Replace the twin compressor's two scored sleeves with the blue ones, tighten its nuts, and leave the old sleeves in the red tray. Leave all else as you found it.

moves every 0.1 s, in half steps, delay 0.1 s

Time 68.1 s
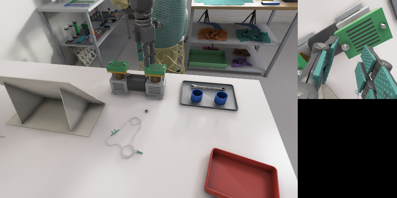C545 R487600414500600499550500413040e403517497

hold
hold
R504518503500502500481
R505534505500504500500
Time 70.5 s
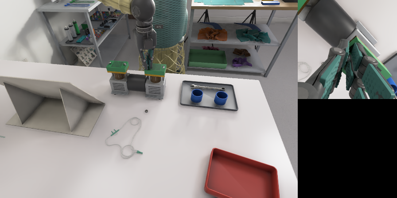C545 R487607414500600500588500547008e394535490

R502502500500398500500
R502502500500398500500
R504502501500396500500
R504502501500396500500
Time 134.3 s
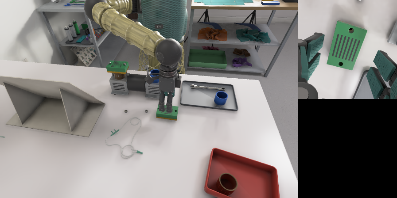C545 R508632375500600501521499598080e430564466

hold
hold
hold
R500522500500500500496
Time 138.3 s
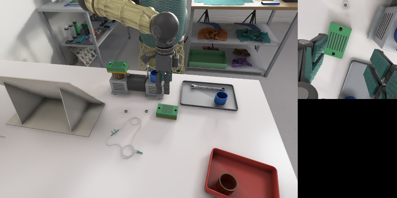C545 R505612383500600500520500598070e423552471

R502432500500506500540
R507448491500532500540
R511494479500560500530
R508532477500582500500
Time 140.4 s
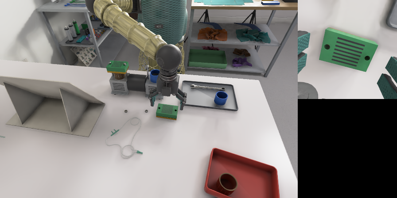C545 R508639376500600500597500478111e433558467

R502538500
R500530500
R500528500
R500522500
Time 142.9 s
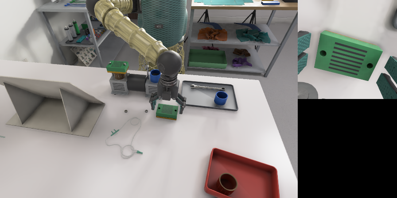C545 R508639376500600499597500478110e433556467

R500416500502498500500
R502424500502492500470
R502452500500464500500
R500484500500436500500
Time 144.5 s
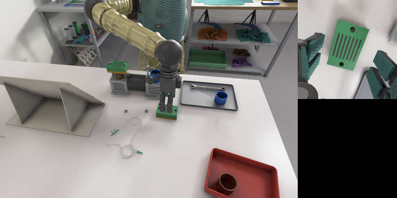C545 R508632376500600500522500598080e429564466

hold
hold
R498524500500500500496
R496546499
R498550498
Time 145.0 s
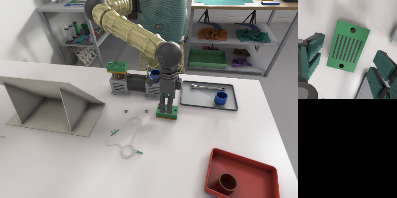C545 R508636376500600500522500598076e429566466

R500536500
R502526502
R500522500
R500518500
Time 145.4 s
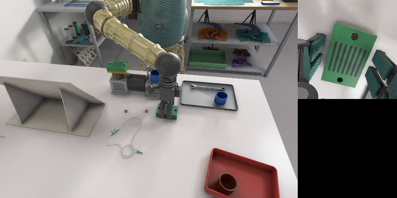C545 R508644376500600500522500598076e429570465

R500514500
hold
hold
hold
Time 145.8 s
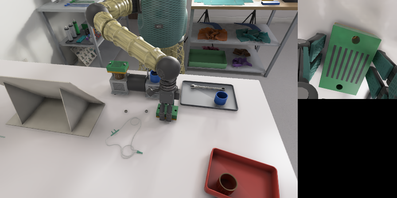C545 R508646375500600500522500597076e429571465

R500500500500500500460
R500500500500500500460
R500500500500500502460
R500500500500500502460
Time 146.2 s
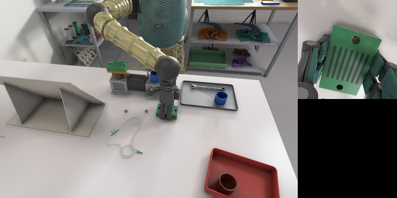C545 R508646375500600500522500597058e429571465

R502500500498500500490
R502500500498500500490
R500494502500500500490
R500482500
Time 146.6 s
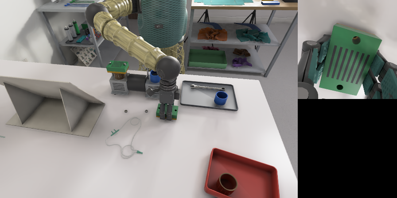C545 R508646376500600500522500598057e429570465

R500456502
R499424508
R496400516
R492392523
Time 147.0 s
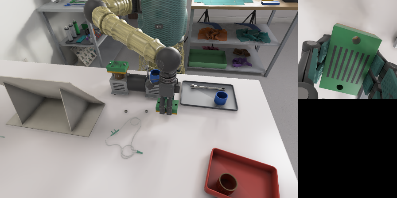C545 R507632377500600500522500598057e427563467

R489392529500498500500
R489392533
R486398538502498500500
R485410546
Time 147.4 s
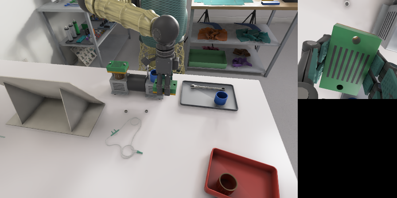C545 R505609384500600499521501598057e421550472

R478434561
R469464582502498500500
R463486593
R465494594
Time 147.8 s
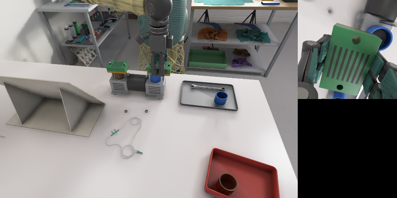C545 R498600400500600499520501598057e407543480

R472498577502498500500
R482498552
R491500529
hold
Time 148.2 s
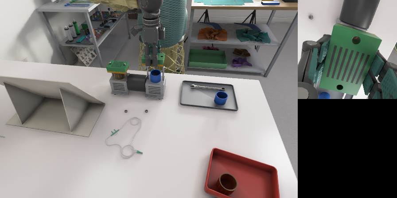C545 R494600413500600499519501598057e397540486

hold
R500498500
R500498502
hold
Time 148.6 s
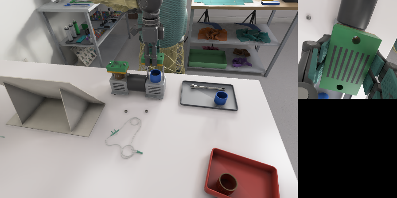C545 R494600413500600500519500598057e397541486

hold
hold
R510504498
R517510497
R512512498
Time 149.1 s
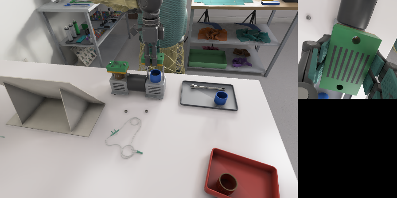C545 R495601413500600500519500598057e399541485

R504512499
R500510500
R500510500
R500510502
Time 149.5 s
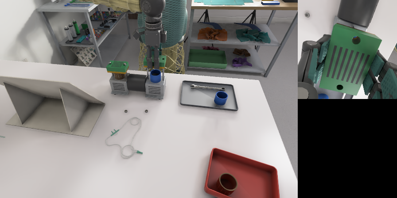C545 R496604412500600500519500598057e399542484

R500510502
R500510500
R500510500
R502508500
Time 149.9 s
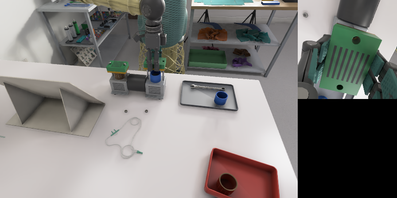C545 R496607412500600500519500598057e399543484

R500506500
R500504500
hold
hold
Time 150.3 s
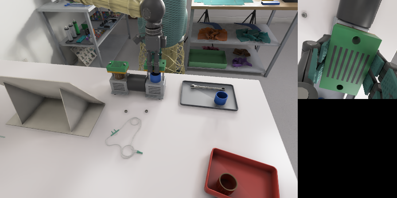C545 R496609412500600500519500598057e399544483

hold
R502502500
R502506500
R500508502
R500506502
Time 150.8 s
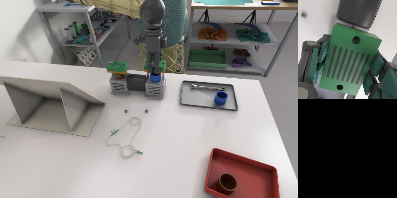C545 R496610412500600500519500598057e398545483

hold
hold
hold
R500510500
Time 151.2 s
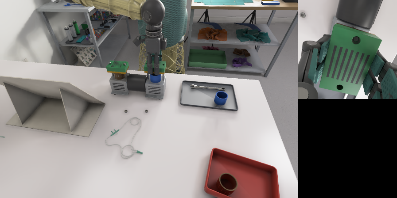C545 R496611412500600500519500598057e398545483

R500520500
R500518500
R500510500
R502502502
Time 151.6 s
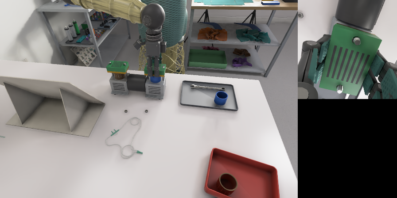C545 R496615412500600500519500598057e398546482

R502500502500500500518
hold
hold
R500500500
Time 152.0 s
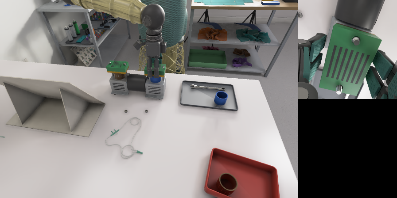C545 R496615413500600500519500598076e398546483

R500496500
R500470500
R501442496500498500469
R495434483500492500500
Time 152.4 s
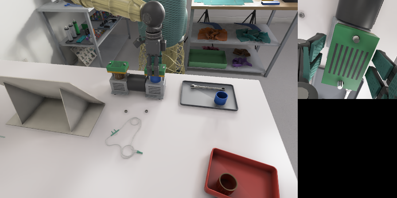C545 R496608412500600500519500598075e399544483

R486444459500482500500
R473468425500466500500
R465494399500452500500
R467528402500446502500
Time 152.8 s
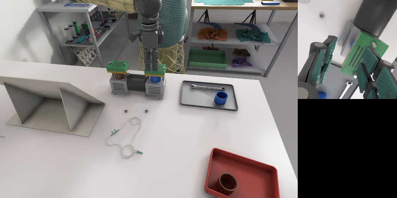C545 R491601397501600500494500600045e403545480

R472558421498446502500
R480588444498446502500
R484610459498446502500
R490620470498448502500
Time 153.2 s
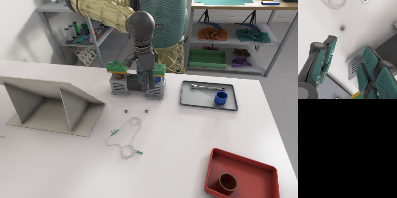C545 R486618384500600501455500589045e407558474

R492612476498452500500
R496584485498464500500
R497554491500476500500
R500526498500488500500
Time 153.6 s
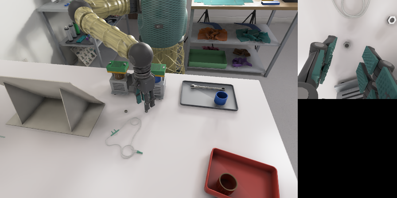C545 R484637380500600501432500573045e407569472

hold
hold
hold
hold
R500524498500500500477
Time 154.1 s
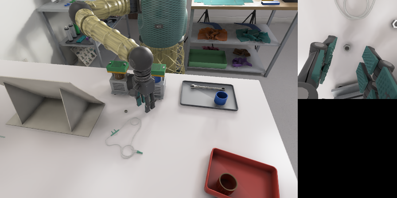C545 R484638380500600500431500573045e407569472

R499546496
R498544498
R500526500
R502512502498502502500
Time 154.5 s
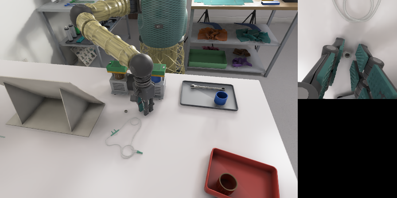C545 R484646379501600501431500573022e407573471

R502508500
R500506500500500500500
hold
hold
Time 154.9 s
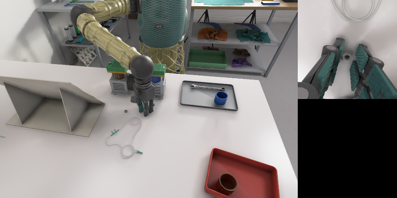C545 R484646379500600500432500573022e407573471

R500504500
R500502500500500500490
R500500500500500500490
R500500500498500500480
hold
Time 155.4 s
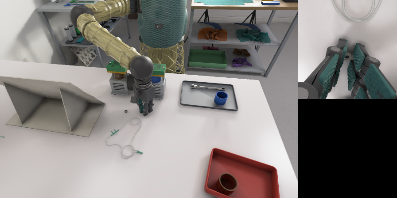C545 R484646379500600500431500573009e407573471

R502500500500500500500
hold
R500498500
R500490500
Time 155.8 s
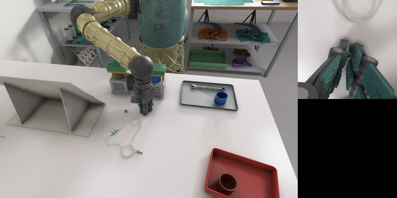C545 R484647379500600500431500573008e407573471

R502476500500498500500
R505444505500488500500
R508414511500476500500
R515398521500464500500e499460508
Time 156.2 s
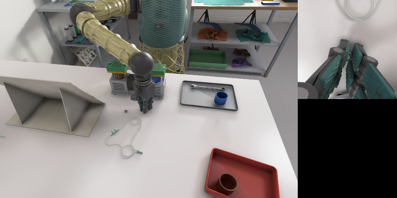C545 R485638380500600500427500568008e407568472

R524396528500452500500
R531402535502446502500
R536404542502446502500
R543408549502446500500
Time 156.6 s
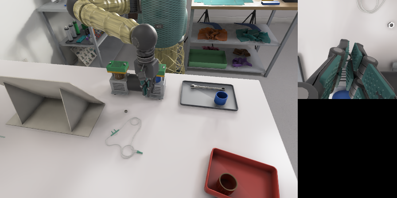C545 R490616386500600500407500538008e407558474

R547420552502446500500
R553448561500448500500
R557474564500454500500
R543490551502466500500
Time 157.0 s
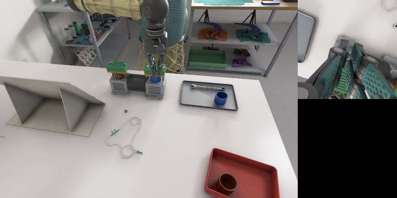C545 R501601399500600499400500499008e408552476

R527498533502480500500
R514502514502490498500
hold
R502500500500500500500
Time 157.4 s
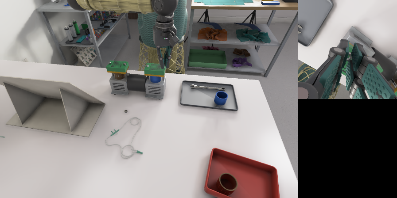C545 R506600405500600500401500485008e409552475

hold
hold
hold
R498506510
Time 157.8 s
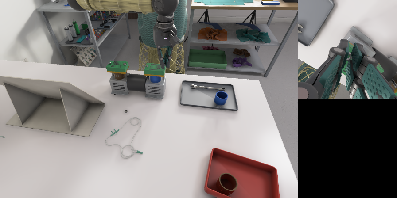C545 R506600405500600500401500485008e409552475

R497514522
R496516526
R499514522
R500514512
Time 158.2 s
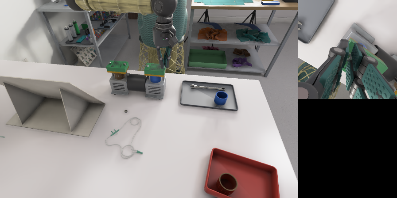C545 R505603409500600500401500485008e405553477

R499516504
R500512500
R500510500500508500500
R500506498500544500500
